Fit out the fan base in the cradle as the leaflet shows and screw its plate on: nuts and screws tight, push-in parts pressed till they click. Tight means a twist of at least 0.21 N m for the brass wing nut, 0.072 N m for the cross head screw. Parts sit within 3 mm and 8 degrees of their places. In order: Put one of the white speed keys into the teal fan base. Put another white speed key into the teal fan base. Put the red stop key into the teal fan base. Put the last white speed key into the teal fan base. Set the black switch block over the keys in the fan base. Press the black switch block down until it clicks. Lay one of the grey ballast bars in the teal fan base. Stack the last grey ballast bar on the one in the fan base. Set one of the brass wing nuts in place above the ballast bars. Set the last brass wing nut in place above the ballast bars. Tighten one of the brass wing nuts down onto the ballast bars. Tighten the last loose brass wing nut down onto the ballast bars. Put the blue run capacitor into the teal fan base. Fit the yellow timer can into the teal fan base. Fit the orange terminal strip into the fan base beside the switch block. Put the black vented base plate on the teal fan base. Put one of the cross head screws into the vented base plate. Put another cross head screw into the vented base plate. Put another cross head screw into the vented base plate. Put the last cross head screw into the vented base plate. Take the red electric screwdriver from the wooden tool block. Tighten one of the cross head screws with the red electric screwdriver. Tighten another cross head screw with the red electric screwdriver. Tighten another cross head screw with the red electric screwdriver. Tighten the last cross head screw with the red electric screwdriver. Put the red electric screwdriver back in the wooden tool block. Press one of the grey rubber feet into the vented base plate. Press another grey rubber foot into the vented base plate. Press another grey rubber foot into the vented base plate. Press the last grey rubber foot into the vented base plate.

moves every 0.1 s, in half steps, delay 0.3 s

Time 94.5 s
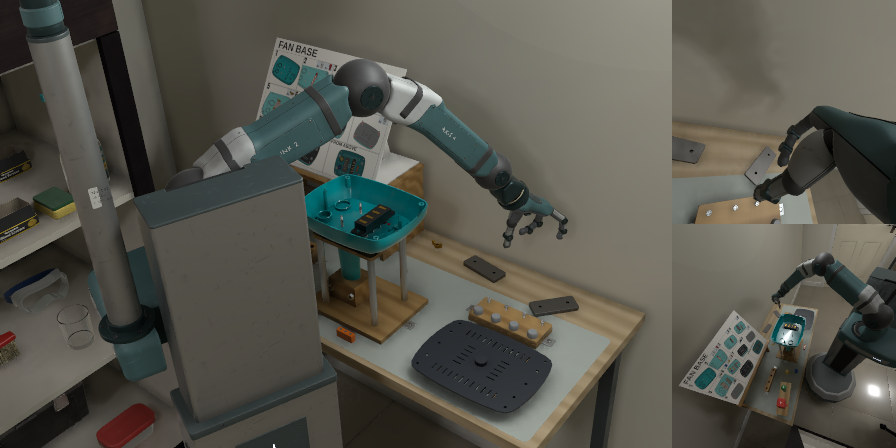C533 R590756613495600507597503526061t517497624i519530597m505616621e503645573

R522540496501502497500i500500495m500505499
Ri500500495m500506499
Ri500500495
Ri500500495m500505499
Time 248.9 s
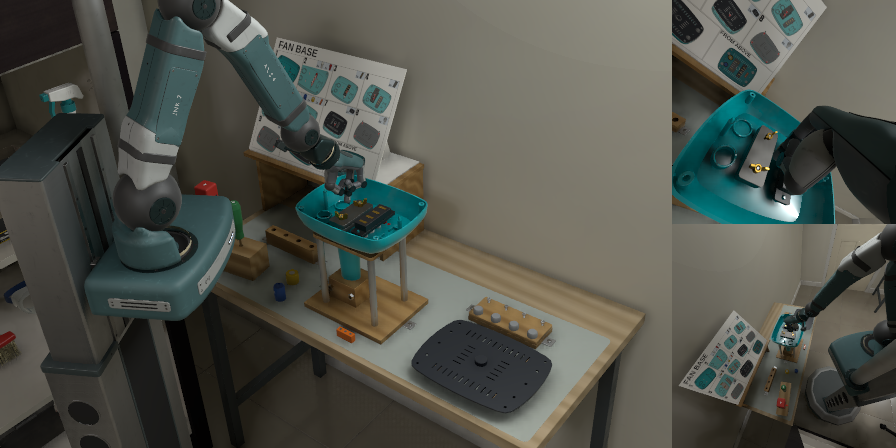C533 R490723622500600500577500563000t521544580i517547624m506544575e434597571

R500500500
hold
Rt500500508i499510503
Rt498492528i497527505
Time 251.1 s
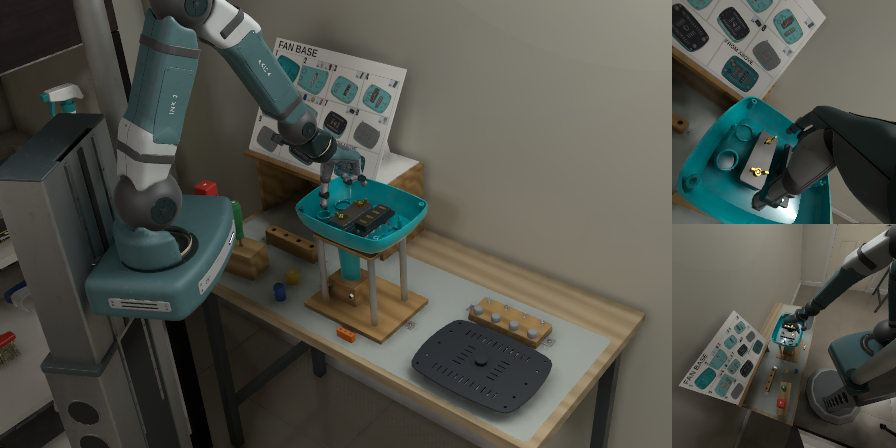C533 R487720624500600500575500566064t515494624i515602625m506544575e431595570

R400524552499472503500t500507500i500488500
R403544542501474502500t500506500i500490500
R410562533501476502500t500503500i500496500
R424582519501482502500i500497500
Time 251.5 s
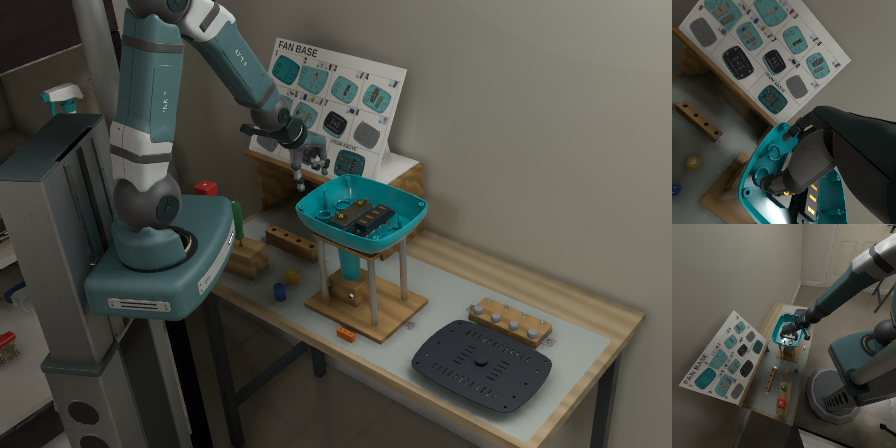C533 R469717635501600500561500579039t515511625i515586626m506544575e423593569

R439596504501486502500t500498500i500499500
R455604494502490499500t500504499i500493499m500500499
R466608490502494499500t500500499i500499500
R475610486t500507499i500494499
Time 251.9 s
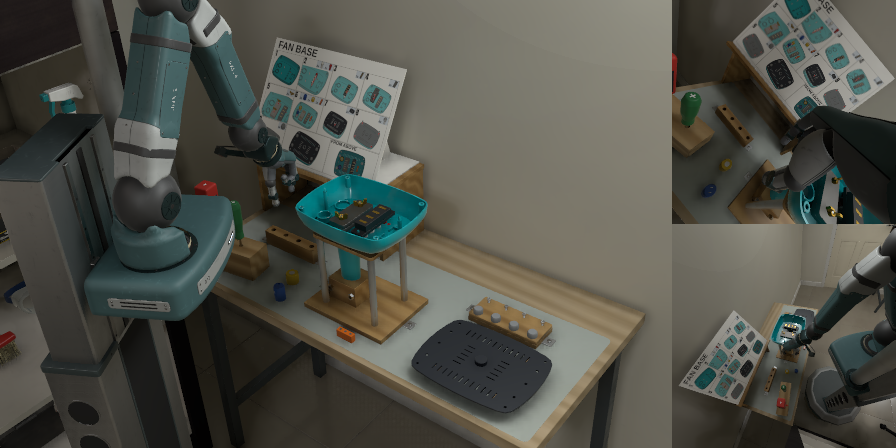C533 R453732640500600499548500588031t515515625i515578626m506544575e425597580

R482610486t500500501i500502500
R488610485500500500500t500500501m500500501
R492608486
R495598487t500499500
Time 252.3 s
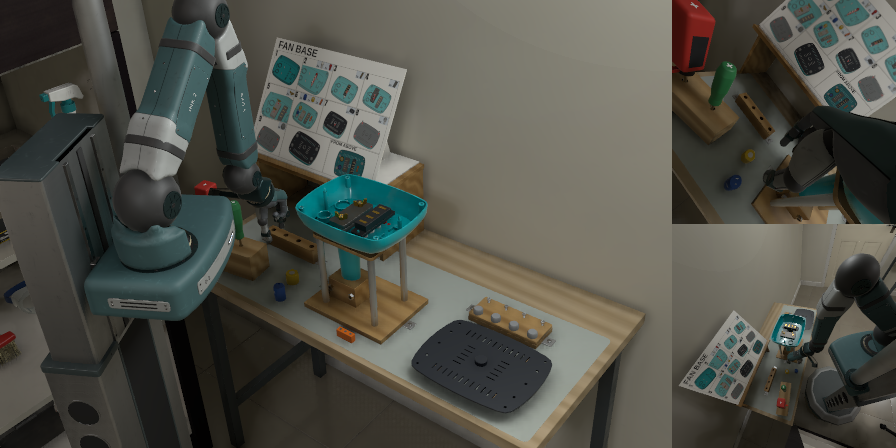C533 R447755637500600500544500590026t515518624i516574625m506544574e433612601

R496580491
R500546494
hold
R499500498
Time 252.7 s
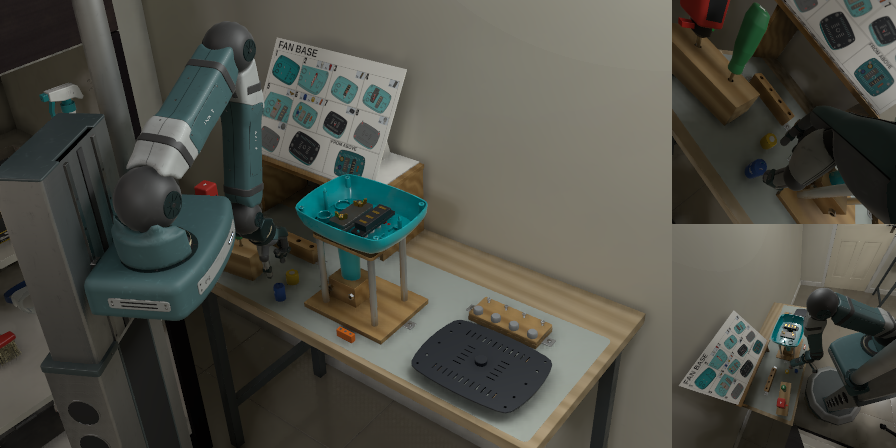C533 R445778635500600500544500590029t515516625i515577625m506544575e441638618

hold
hold
hold
hold
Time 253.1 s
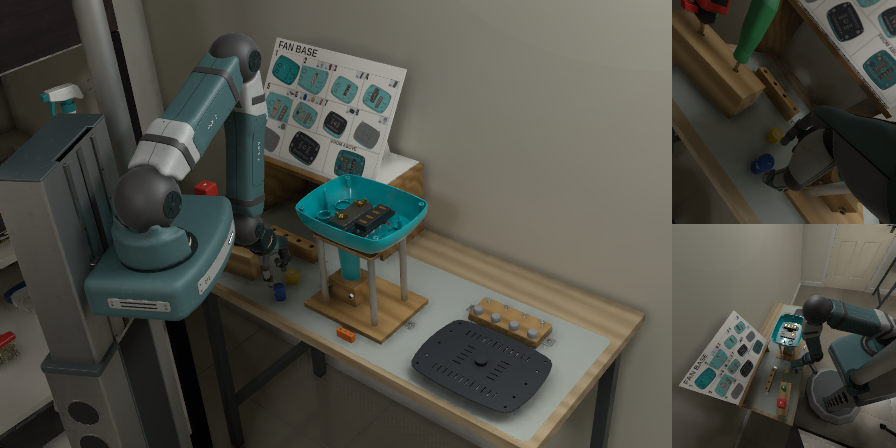C533 R445780634500600500544500590029t515516625i515577625m506544575e442640619

hold
R500518500t500506500i500496500
R502536499501502502500
R502540499i500496500
R500534500t500505500i500496500
R499524498t500505500i499496500
